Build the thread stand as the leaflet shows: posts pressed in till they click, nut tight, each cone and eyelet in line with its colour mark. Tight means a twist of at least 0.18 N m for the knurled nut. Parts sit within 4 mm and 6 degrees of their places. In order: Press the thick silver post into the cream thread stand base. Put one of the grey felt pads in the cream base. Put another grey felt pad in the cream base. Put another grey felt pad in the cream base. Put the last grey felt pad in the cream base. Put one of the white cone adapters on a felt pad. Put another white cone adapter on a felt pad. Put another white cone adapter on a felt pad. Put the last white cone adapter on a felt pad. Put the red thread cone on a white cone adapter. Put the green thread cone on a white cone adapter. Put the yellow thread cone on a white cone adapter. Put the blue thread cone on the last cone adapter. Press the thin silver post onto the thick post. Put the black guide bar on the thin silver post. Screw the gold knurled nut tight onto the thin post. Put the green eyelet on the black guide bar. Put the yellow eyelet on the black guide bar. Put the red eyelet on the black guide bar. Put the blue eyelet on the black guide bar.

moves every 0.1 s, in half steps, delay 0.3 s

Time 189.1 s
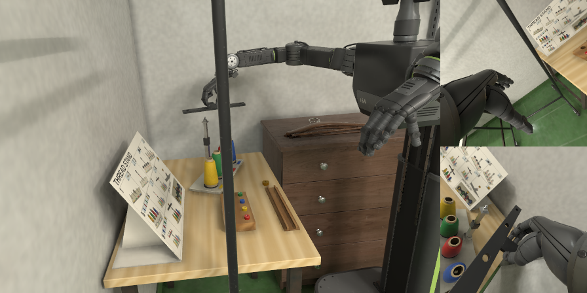C521 R485580592500600500407500462024t513521604i520557605m505556605r491536547l482535543e580534611 L570555379500600500599500514081t513510603i518411604m503410605r489410602l476412586e668516376

R498476440500452500500
R499482439500452500500
R499486439499452498500
R499494439497452500500e461494465
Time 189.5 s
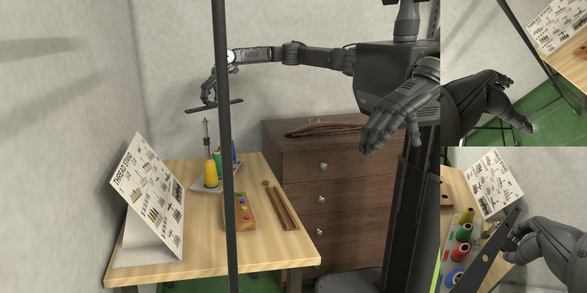C521 R485576582500600501422500438024t513521604i520557605m505556605r491536547l482535543e575534607 L570555379500600500599500514081t513510603i518411604m503410605r489410602l476412586e668516376

R499502442498452501500e460498463
R500514449500456500500
R500526456500460500500
R501532466500466500500
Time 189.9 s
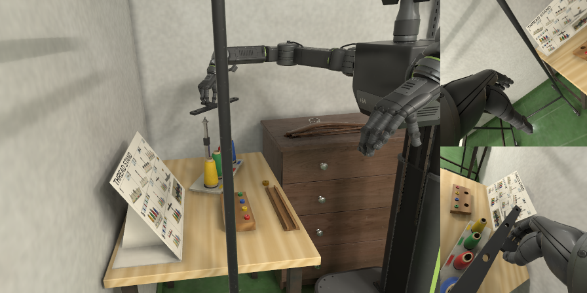C521 R484575571500600500443500418024t513521604i520557605m505556605r491536547l482535543e568533602 L570555379500600500599500514081t513510603i518411604m503410605r489410602l476412586e668515376

R501532476500474500500
R501526486500482500500
R502518493
R502510496i499493498m500493498
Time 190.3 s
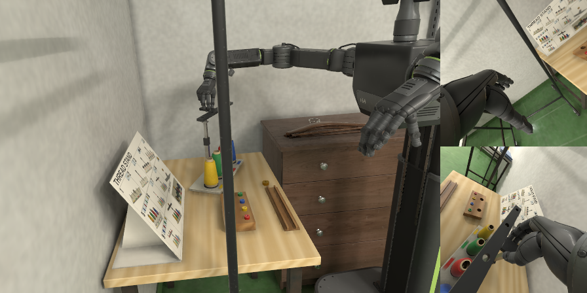C521 R483580565500600500462500408024t513521604i520557605m505556605r491536547l482535543e563536596 L570555379500600500599500514081t513510603i518411604m503410605r489410602l476412586e668515376

hold
R503500500
hold
hold
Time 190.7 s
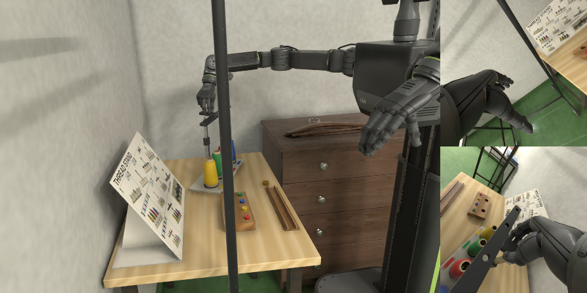C521 R483583564500600500466500406024t513521604i520557605m505556605r491536547l482535543e562537595 L570555379500600500599500514081t513510603i518411604m503410605r489410602l476412586e668515376

hold
hold
hold
hold
hold
hold
R504498502
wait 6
R503498500499498498500
R504498499497498497500
R506498501498498494500
R506498501496498493500
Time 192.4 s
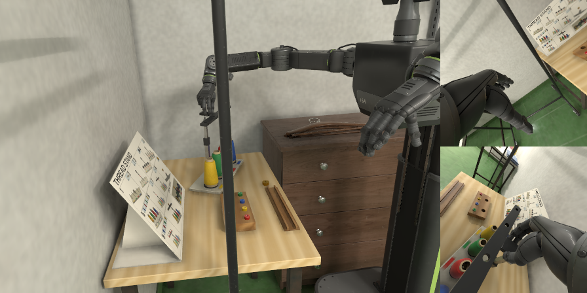C521 R484583564500600500466500406023t513521605i520557605m505556605r491536547l482535543e562537595 L570555379500600500599500514081t513510603i518411604m503411605r489410602l476412586e668515376

hold
R503498500496498495500
hold
R503498500499500498500
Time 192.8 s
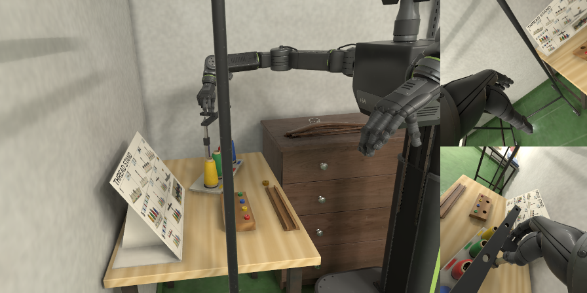C521 R484583564503600499467500406023t513521605i520557605m505556605r491536547l482535543e561537594 L570555379500600500599500514081t513510603i518411604m503411605r489410602l476412586e668515376

hold
hold
hold
hold
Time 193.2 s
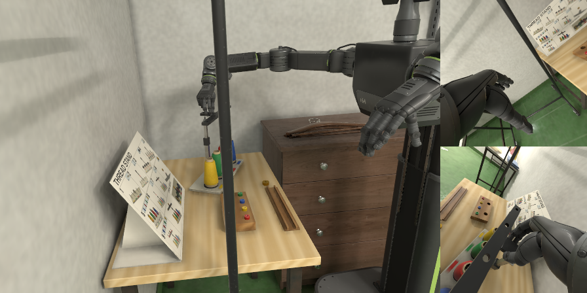C521 R484583564505600497467499406023t513521605i520557605m505556605r491536547l482535543e561538593 L570555379500600500599500514081t513510603i518411604m503410605r489410602l476412586e668515376

hold
R503502500
R504506502
R504510502500502497500
R503512500t502513497
R503518500
R503524500500500500500
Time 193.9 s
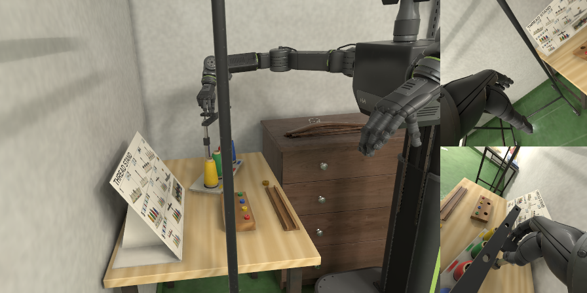C521 R484584564505600497467499406023t513521605i520557605m505556605r491536547l482535543e561538593 L570555379500600500599500514081t513510603i518411604m503410605r489410602l476412586e668515376

R503524500
R503520500
R501512502
R501506502
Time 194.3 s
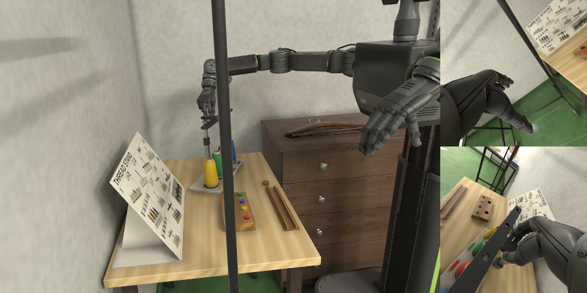C521 R484588564506600497466500406024t514520605i520557605m505556605r491536547l482535543e560540593 L570555379500600500599500514081t513510603i518411604m503410605r489410602l476412586e668515376

hold
hold
hold
R501496502498500494500
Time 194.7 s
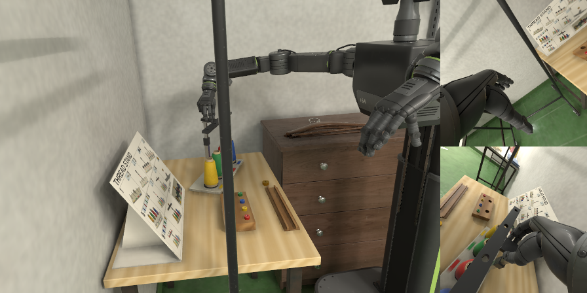C521 R484590564506600497467500406024t513520605i520556605m505556605r491536547l482535543e560541593 L570555379500600500599500514081t513510603i518411604m503411605r489410602l476412586e668515376

R501494502496500488500
R503494500496500488500
R503498500
R503502500
hold
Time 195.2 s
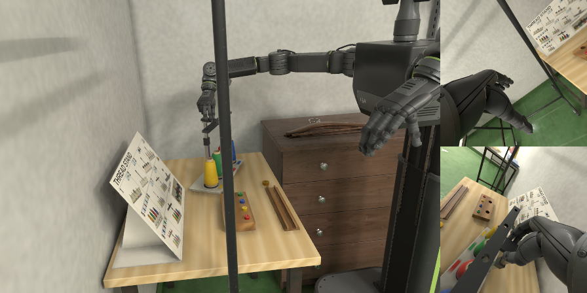C521 R484589564510599496467500406024t513520605i520556605m505556605r491536547l482535543e558541590 L570555379500600500599500514081t513510603i518411604m503410605r489410602l476412586e668515376

R503502500
hold
hold
hold
